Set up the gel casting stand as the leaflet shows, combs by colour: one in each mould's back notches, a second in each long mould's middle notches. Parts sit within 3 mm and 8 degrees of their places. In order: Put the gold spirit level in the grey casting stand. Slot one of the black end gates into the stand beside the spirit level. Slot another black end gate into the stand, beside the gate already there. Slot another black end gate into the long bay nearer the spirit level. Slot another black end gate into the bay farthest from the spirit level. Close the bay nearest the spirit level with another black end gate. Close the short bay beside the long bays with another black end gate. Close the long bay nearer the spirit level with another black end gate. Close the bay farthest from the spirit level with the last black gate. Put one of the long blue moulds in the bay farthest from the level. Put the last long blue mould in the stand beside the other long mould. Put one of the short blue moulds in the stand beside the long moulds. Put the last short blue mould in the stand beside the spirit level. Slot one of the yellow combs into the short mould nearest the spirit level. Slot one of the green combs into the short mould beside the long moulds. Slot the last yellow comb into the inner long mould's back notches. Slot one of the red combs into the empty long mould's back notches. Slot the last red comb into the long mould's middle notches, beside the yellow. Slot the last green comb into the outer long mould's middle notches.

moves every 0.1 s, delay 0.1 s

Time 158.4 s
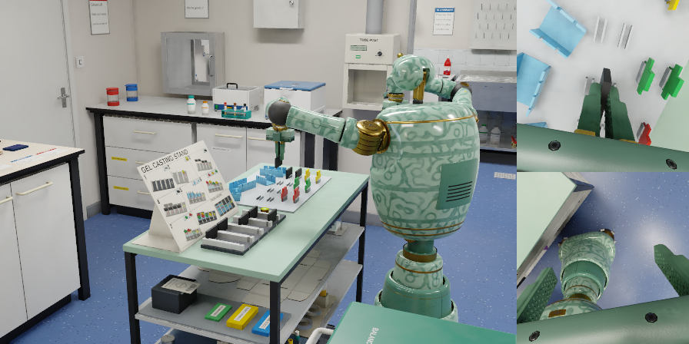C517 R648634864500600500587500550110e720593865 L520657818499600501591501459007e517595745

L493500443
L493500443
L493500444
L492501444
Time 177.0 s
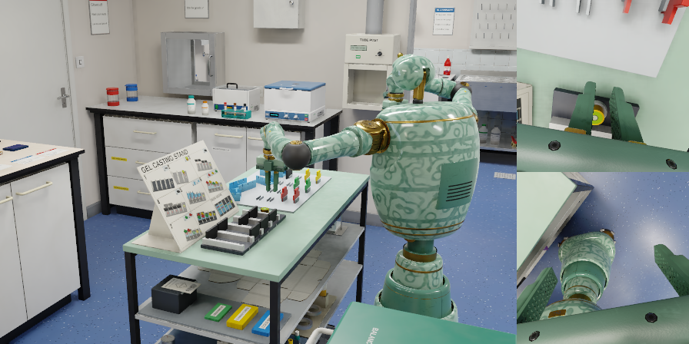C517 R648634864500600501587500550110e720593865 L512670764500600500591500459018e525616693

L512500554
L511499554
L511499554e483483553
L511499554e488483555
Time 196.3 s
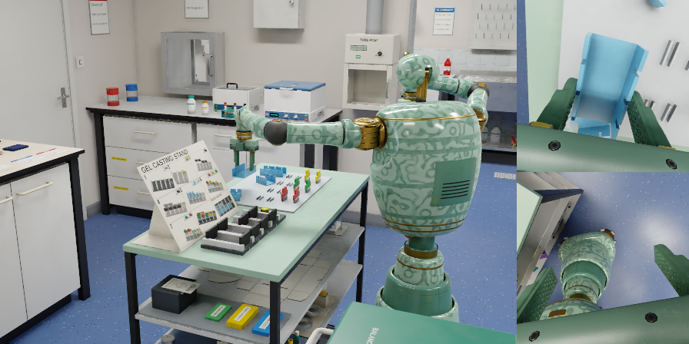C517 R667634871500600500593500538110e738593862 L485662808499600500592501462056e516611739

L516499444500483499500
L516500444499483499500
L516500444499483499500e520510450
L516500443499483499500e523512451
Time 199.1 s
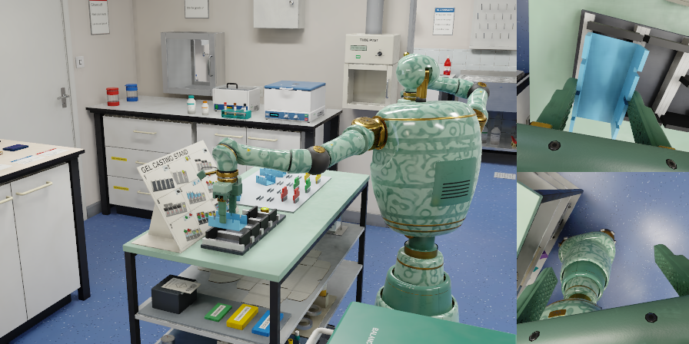C517 R667634871500600501593500538110e738593862 L474667673500600500542500591056e543622689

hold
L501499500
L501500500
L502501500500499500500
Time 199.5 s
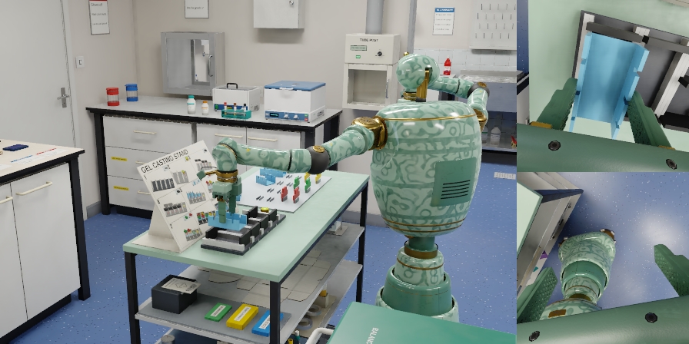C517 R667634871500600501593500538110e738593862 L474667673500600500542500591056e544622689

L502503500
L501504500
L500505500
L500505500
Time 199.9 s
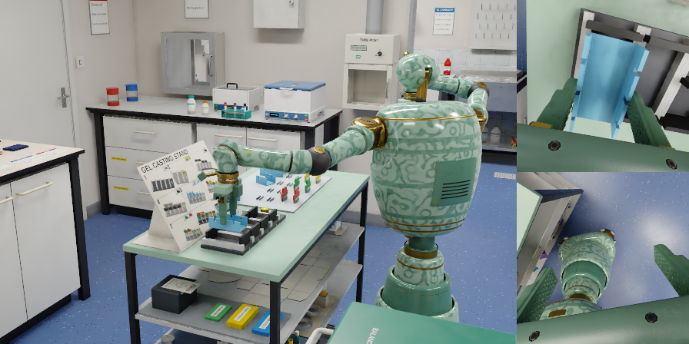C517 R667634871500600501593500538110e738593862 L474668673500600500541500591056e544623688

L500505501
L501504500
L501504500
L500505500
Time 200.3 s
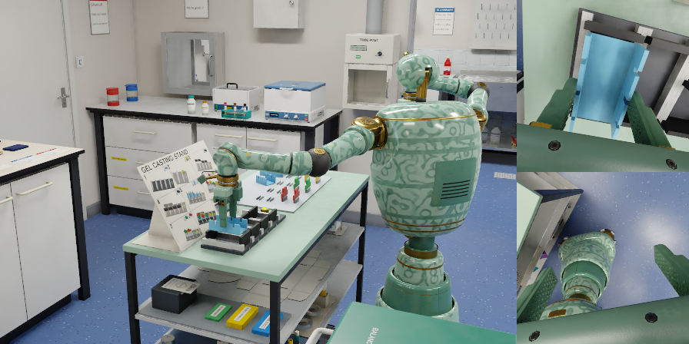C517 R667634871500600501593500538110e738593862 L474671673500600500541500591056e544624688

L500505500
L500505500
L501505500
L501505500
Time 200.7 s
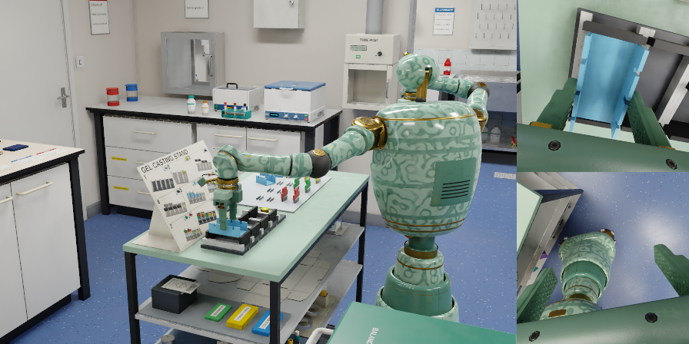C517 R667634871500600501593500538110e738593862 L474673673500600500541500591056e545625688

L500505500
L500505499
L500505500
L501505500
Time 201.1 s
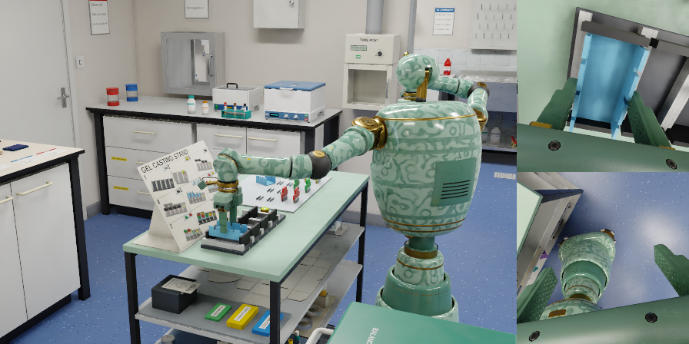C517 R667634871500600501593500538110e738593862 L474676673500600500541500591056e545626689

L501505500
L500504499
L500505500
L500505500
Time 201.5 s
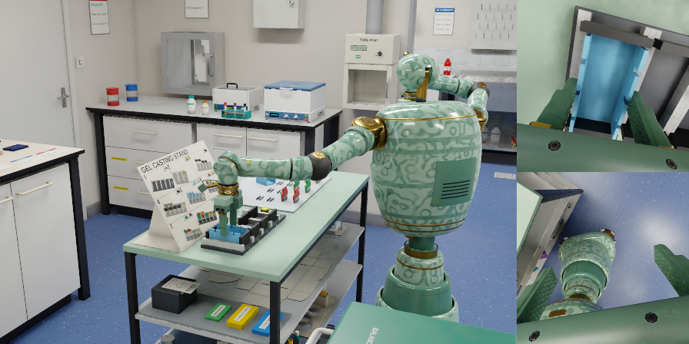C517 R667634871500600501593500538110e738593862 L474678673500600500541500591056e545627689

L501505500
L501505500
L500505500
L500505500
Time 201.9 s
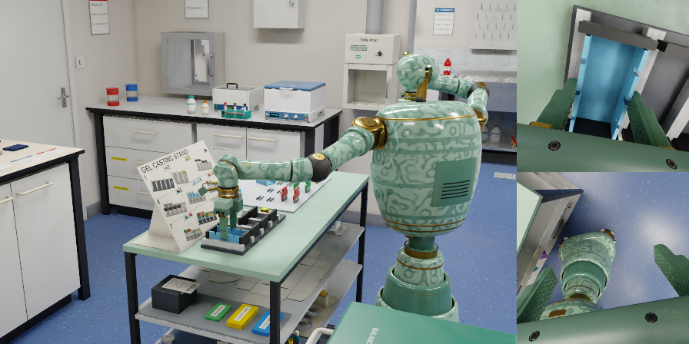C517 R667634871500600501593500538110e738593862 L474680673500600500541500591056e545628689

L500503501
L501501500
L501500500
hold
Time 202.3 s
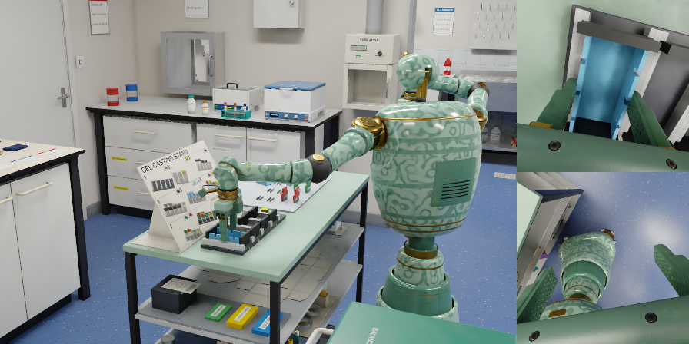C517 R667634871500600501593500538110e738593862 L474682673500600500541500591056e545629689

hold
L500500500500500500510
L500500500500500500508
hold
hold
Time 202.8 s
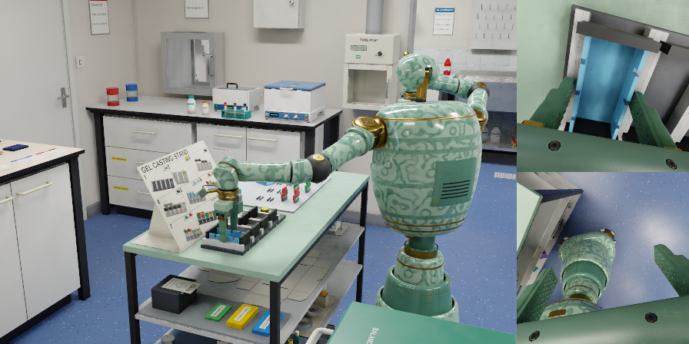C517 R667634871500600501593500538110e738593862 L474682673500600500541500591064e545629689

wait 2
L501490501
L501480504
L504477517e508496494
L507481532
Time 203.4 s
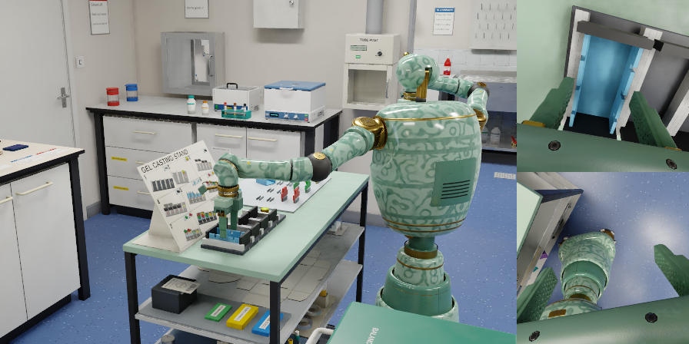C517 R667634871500600501593500538110e738593862 L475676675500600500541500591064e546627687

L509488545500499500500
L511495553501499499510
L513499556e505497496
L513500556e501497499
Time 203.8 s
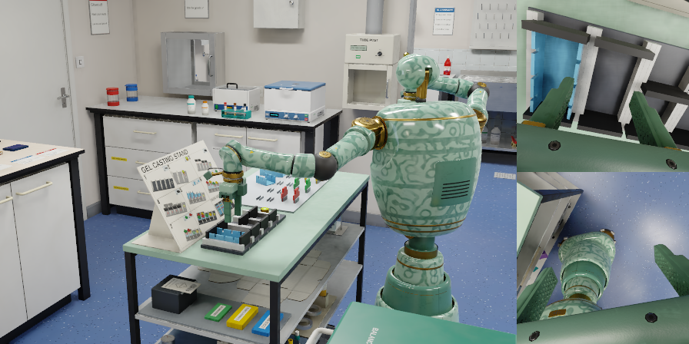C517 R667634871500600501593500538110e738593862 L479672694499600499540501592074e550625684

L512500557e496496502
L512500556e491493505
L512500558501499499500e487492508
L512500556e485492510
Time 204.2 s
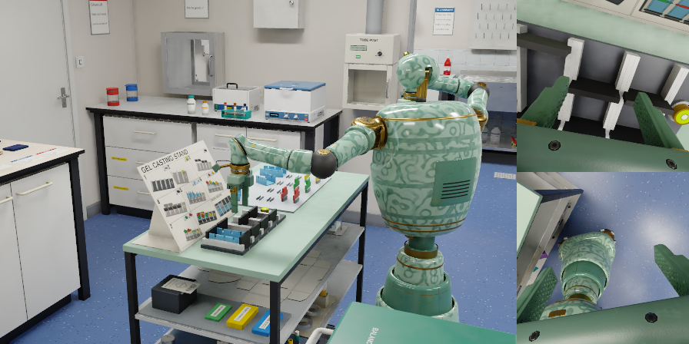C517 R667634871500600501593500538110e738593862 L484672718499600499540501592074e547622686

L512500557e482492513
L512501556e480492516
L512500557e478492519
L512500556e476494524
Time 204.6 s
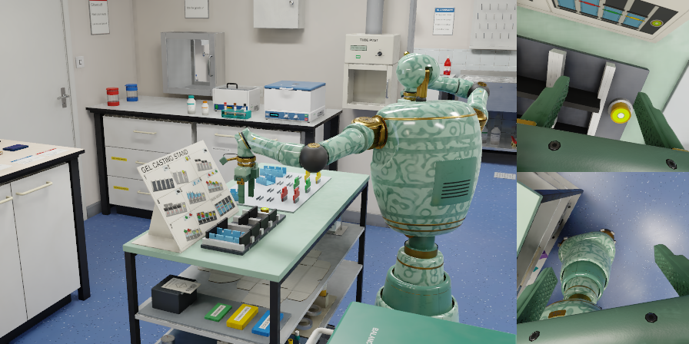C517 R667634870500600501593500538110e738593862 L489672742500600499539501592074e539619693

L512500556501499500500e475494527
L512500556e475495530
L511498556e475493534
L512500555e475494537
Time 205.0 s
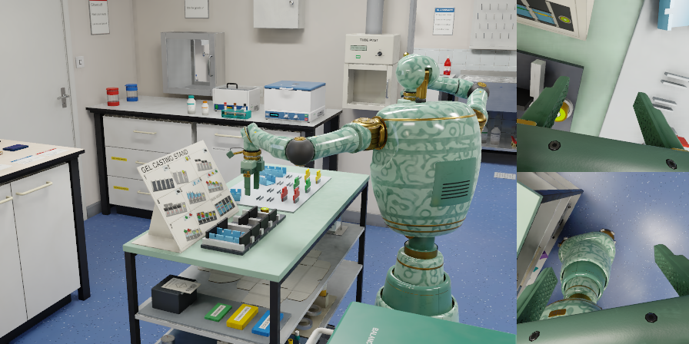C517 R667634871500600501593500538110e738593862 L494672766499600500538501592074e528616705

L512500556
L511499556
L511499555501499500500
L512500555
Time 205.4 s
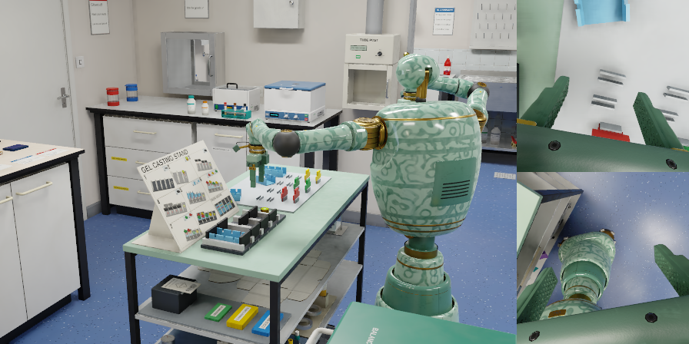C517 R667634871500600501593500538110e738593862 L498672790500600500538501592074e519614724

L512499555
L511499556500500500500
L511499555e495494551
L511499555
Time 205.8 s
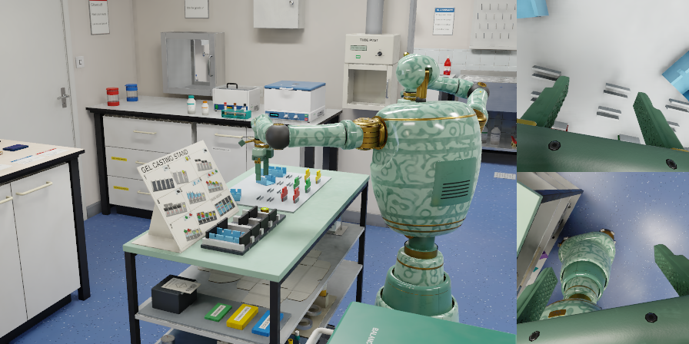C517 R667634871500600501593500538110e738593862 L504672814500600499537501593074e515612746

L511499556501499500500
L511500555
L511499556
L511499555501500501500
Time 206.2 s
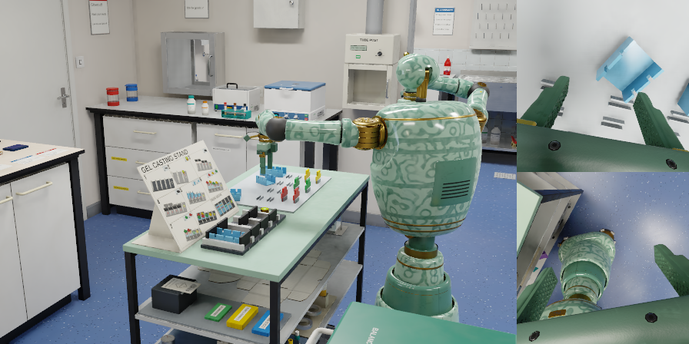C517 R667634871500600501593500538110e738593862 L509672838501600499536501593074e518611770

L511499555
L510499555
L508502549
L507505541501499501500
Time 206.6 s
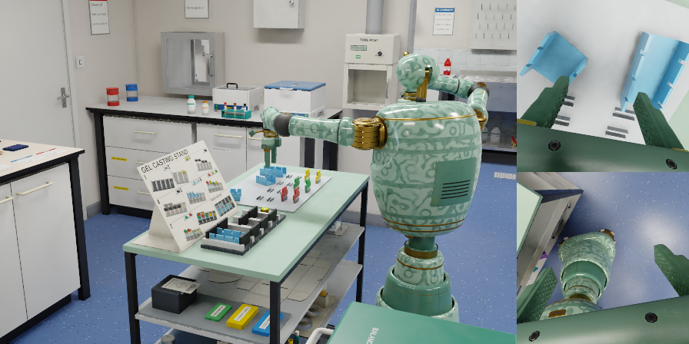C517 R667634871500600501593500538110e738593862 L514672861501600499536501593074e530613794

L505508528
L502511515
L499508506
hold
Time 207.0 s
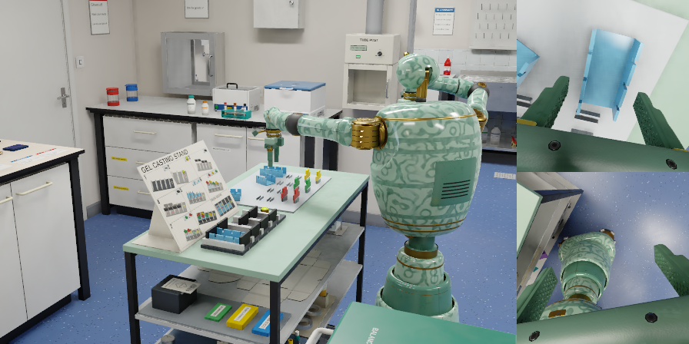C517 R667634871500600501593500538110e738593862 L516676872500600499535500594074e539616804

hold
hold
hold
L500503499
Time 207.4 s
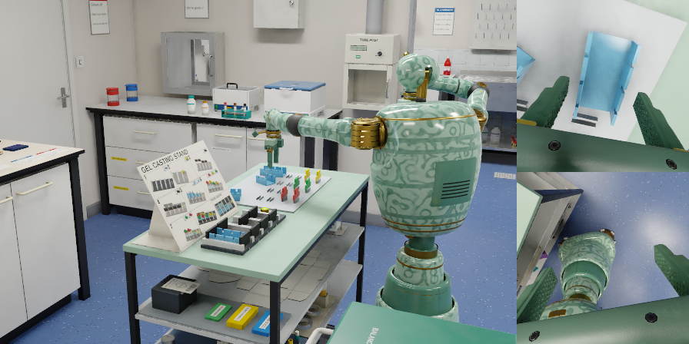C517 R667634871500600501593500538110e738593862 L516677872500600500536500593074e539616804

L501507499
L501511500500501500500
L500513500
L500511500
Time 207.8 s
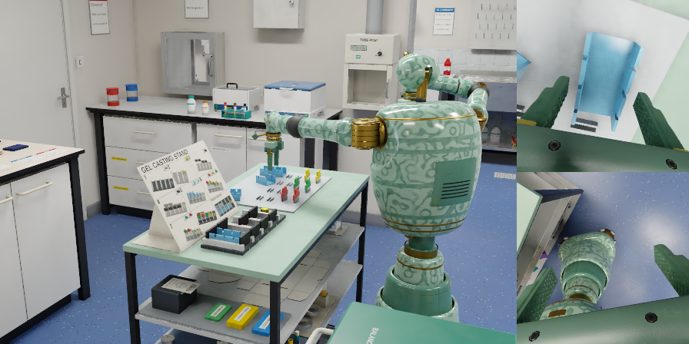C517 R667634871500600501593500538110e738593862 L516681872500600500536500593074e539618804

L500506499
L500502499
hold
hold
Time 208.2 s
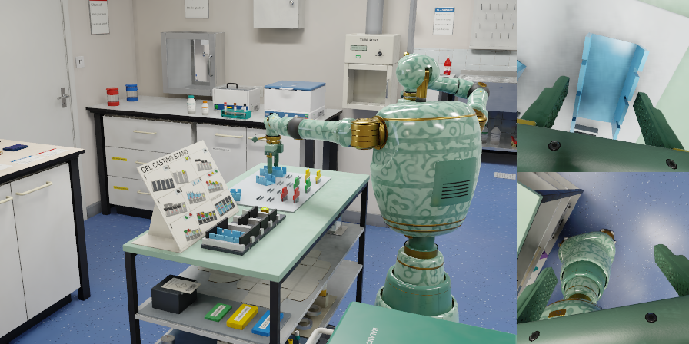C517 R667634871500600501593500538110e738593862 L516683872500600500536500593074e539619804

L501499500500500500477
hold
hold
hold
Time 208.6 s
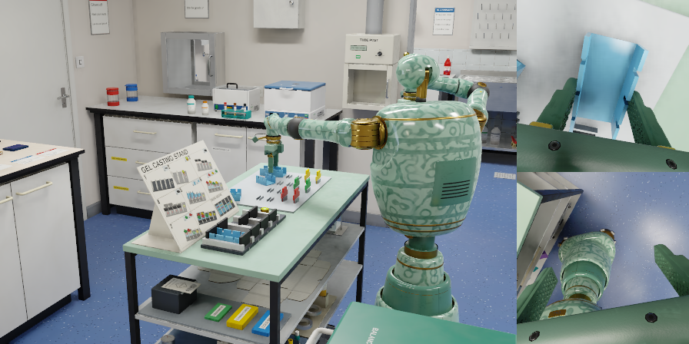C517 R667634871500600501593500538110e738593862 L516683872500600500536500593056e539619804

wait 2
L500490499
L500479498
L499468494e490480490
L498463486
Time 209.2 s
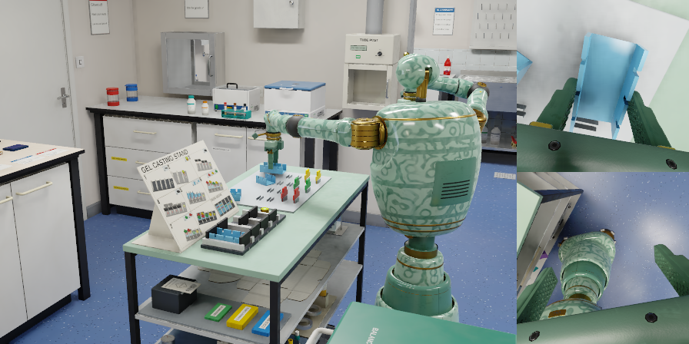C517 R667634871500600500593500538110e738593862 L516675871500600500536500593056e537615802

L496466471
L495474457
L494486448
L494495445499501499500
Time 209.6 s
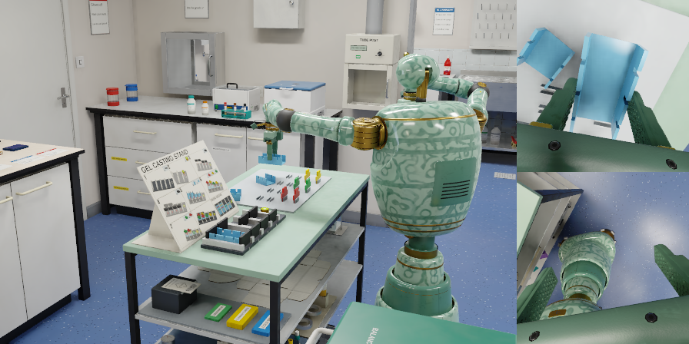C517 R667634871500600500593500538110e738593862 L513664856499600501536499593056e524608784

L494500444
L494500445
L494500444
L494500444
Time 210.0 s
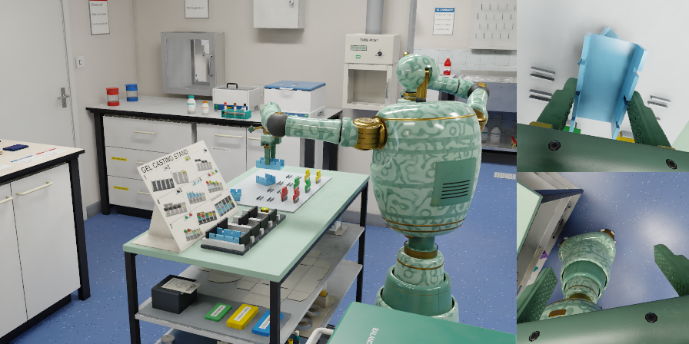C517 R667634871500600500593500538110e738593862 L511664832499600501537500593056e516609760

L493499444499501499500
L493499445
L493500445
L494500444
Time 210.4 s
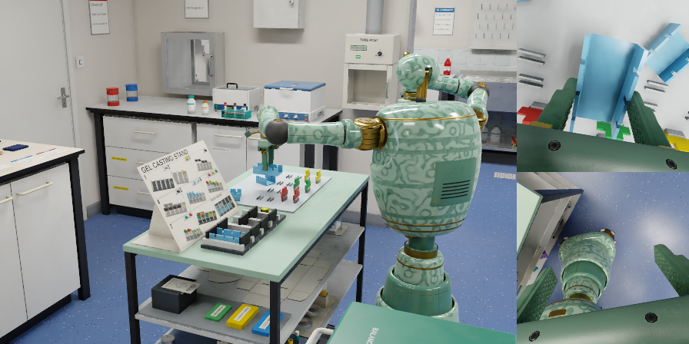C517 R667634871500600500593500538110e738593862 L508664809500600501538500592056e516611737

L493500443
L493500445
L492500445499501500500
Re500499500 L492500445e522512455
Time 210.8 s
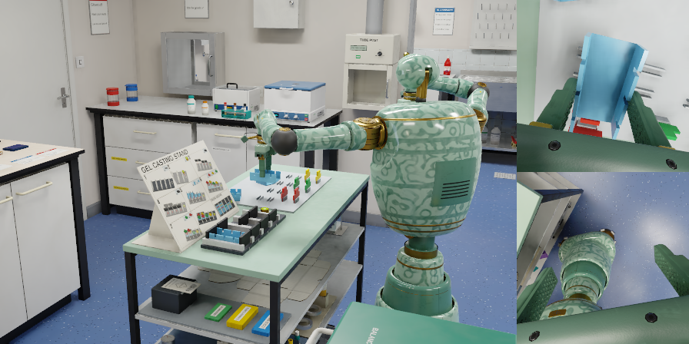C517 R667634871500600500593500538110e738593862 L505664786500600500539500592056e522614716

L491500443e525514457
L491500445e525513462
L490500445
L489500445
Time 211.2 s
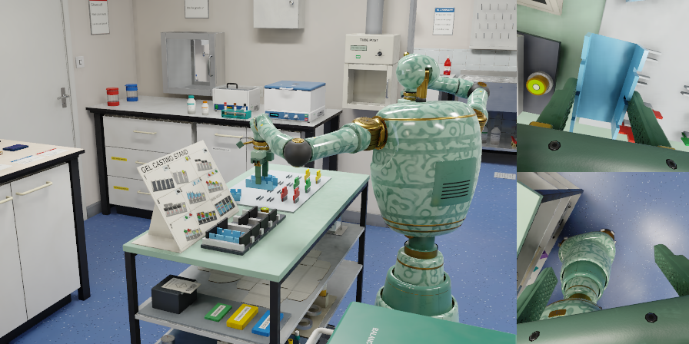C517 R667634871500600500593500538110e738593862 L501664762500600500539500592056e533620699

L489499445500501500500e526510473
L488499445e526512477
L488500446e524510480
L487500446499500500500e520507485
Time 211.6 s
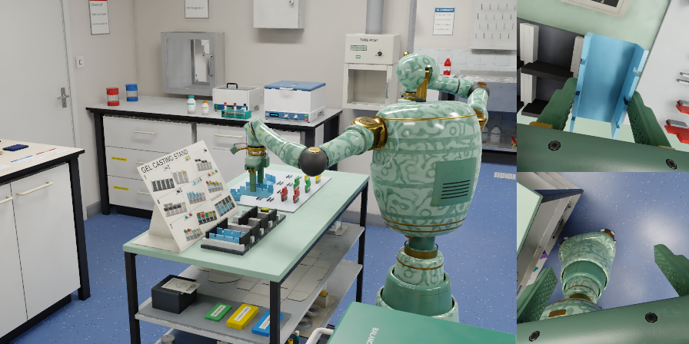C517 R667634871500600501593500538110e738593862 L496664739500600501540499592056e545624688

L486500446e518508488
L485500445e515508491
L485499445e512509494
L485499446e508509497
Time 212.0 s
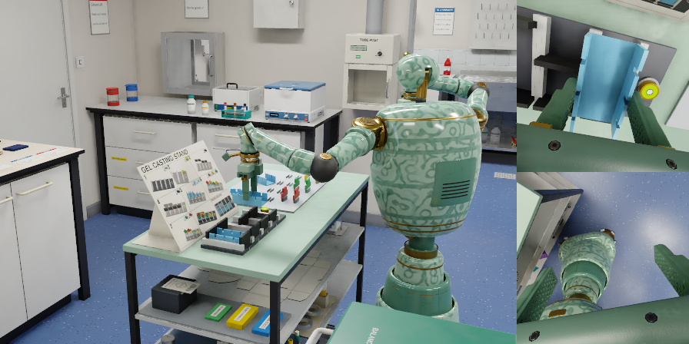C517 R667634871500600501593500538110e738593862 L489664717501600501540499592056e551628684

L485500446499501501500e504507499
L485501448e501503500
L488504455e500500500
L491507465e499504502
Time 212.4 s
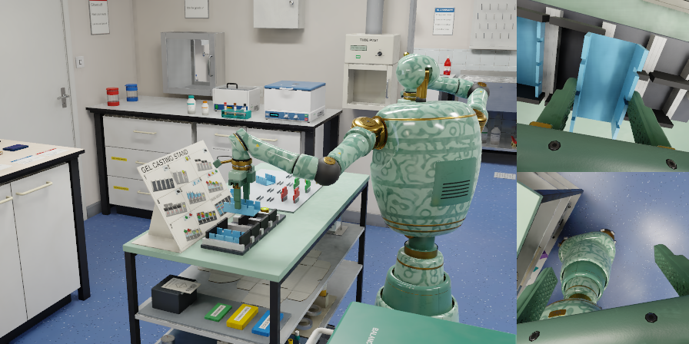C517 R667634871500600501593500538110e738593862 L484665696501600501541499591056e552630684

L494508478
L496509490
L498506497
L500502499
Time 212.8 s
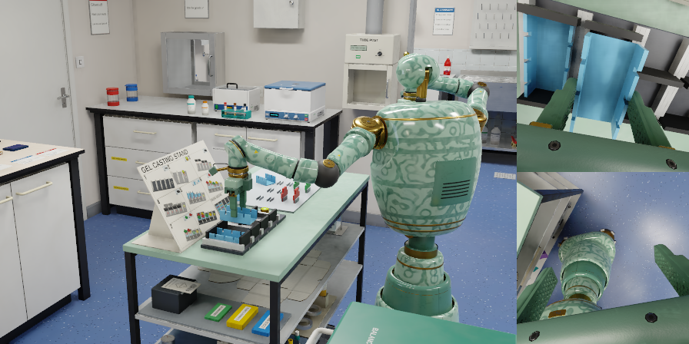C517 R667634871500600501593500538110e738593862 L482669690500600500541500591056e551632685

hold
hold
hold
L500502500500501499500
L500504499
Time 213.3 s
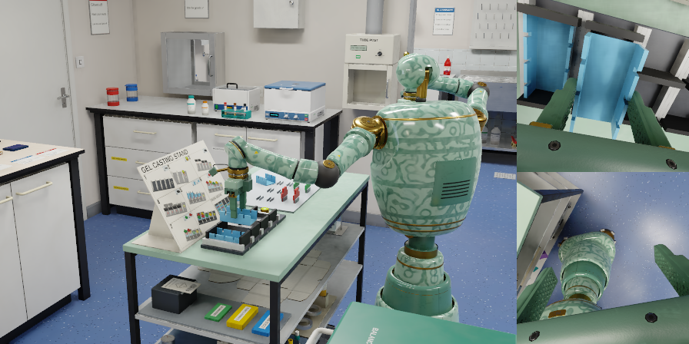C517 R667634871500600501593500538110e738593862 L482669690501600500541500591056e551632685

L500504499
L500504500
L500505500
L500505500
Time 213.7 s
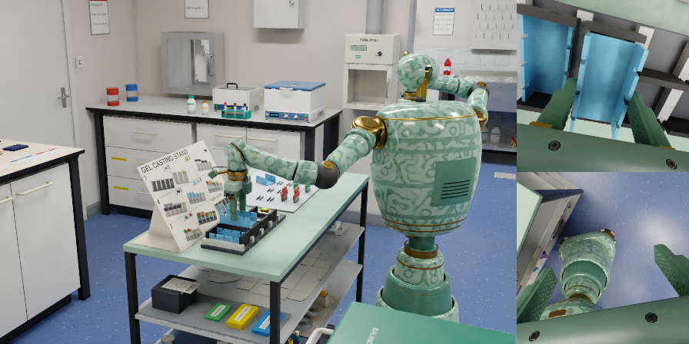C517 R667634871500600501593500538110e738593862 L482672690501600500542499591056e551633686

L500505500
L500504500
L501504500
L501505499
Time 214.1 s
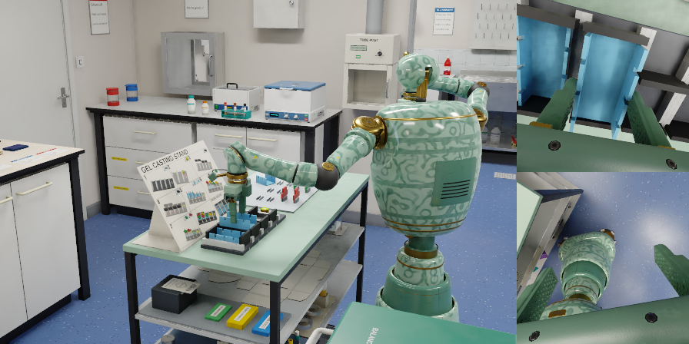C517 R667634871500600501593500538110e738593862 L482674690501600500542499591056e551635686

L500505499
L500505500e500508503
L500505500e500508503
L500505500e501504501
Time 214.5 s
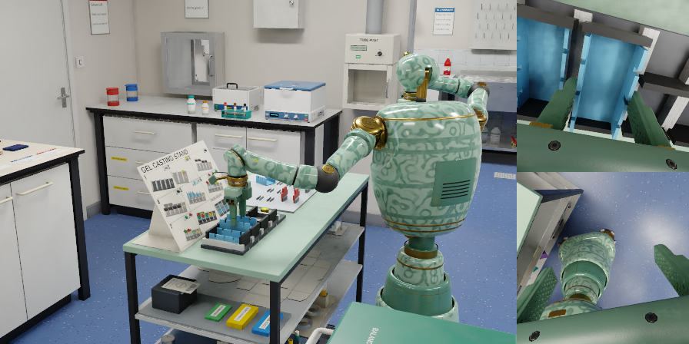C517 R667634871500600501593500538110e738593862 L482676690501600500542499591056e551637687

L500504500499500500500e501501500
L501504499e500503501
L501504500
L500505500
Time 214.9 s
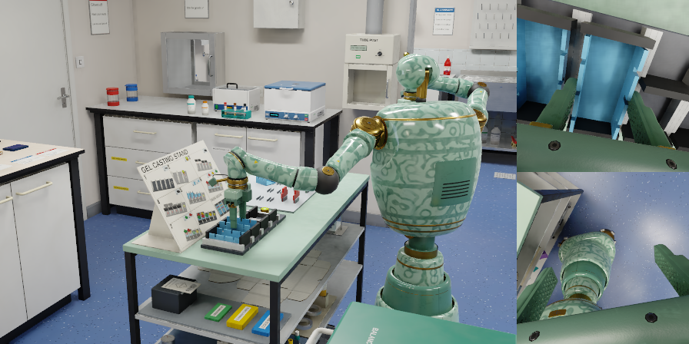C517 R667634871500600501593500538110e738593862 L482678690501600499542500591056e552639687

L500505500
L500505500
L500505499
L500505499
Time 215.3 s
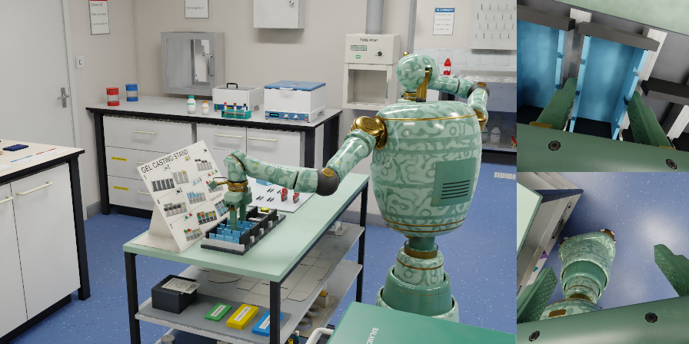C517 R667634871500600501593500538110e738593862 L482681690501600500542500591056e552640688

hold
hold
hold
L500500500500500500510
L500500500500500500508
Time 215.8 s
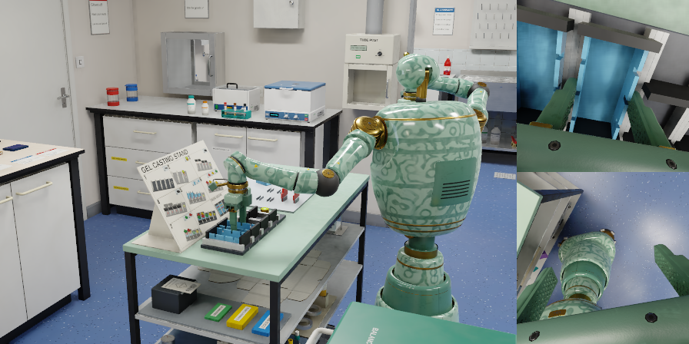C517 R667634871500600501593500538110e738593862 L482682690501600500542500591056e552640688

hold
hold
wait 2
L500490500
L501480500
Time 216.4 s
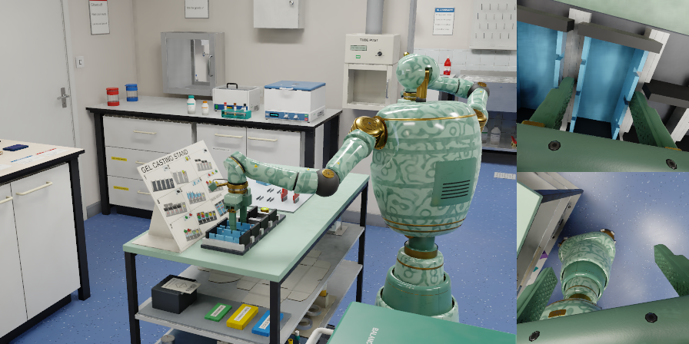C517 R667634871500600501593500538110e738593862 L482681690501600500542500591064e552639687

L502470504
L504466510500499500500e500479493
L510471525500497500500e503481492
L516482539500496500510e507483491
